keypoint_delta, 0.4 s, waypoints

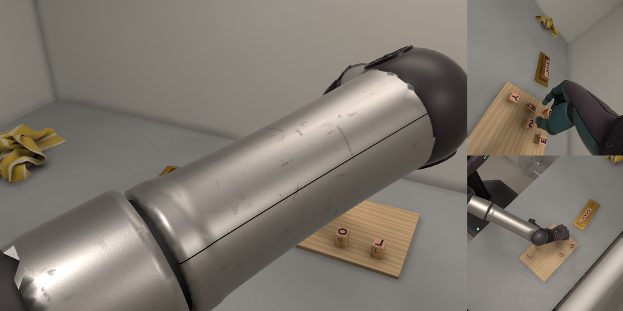R 107 499 784, 9 99 13, -81 0 58, 16, tips 16 25 124, 15 69 126, 7 44 74, -10 40 66, -21 39 59. Base. Camera 589, -1 50 87, 100 2 0

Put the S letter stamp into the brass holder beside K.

R522510480508499516494499512t500500500i500500500m500500500r500500499l499500500 B500500500
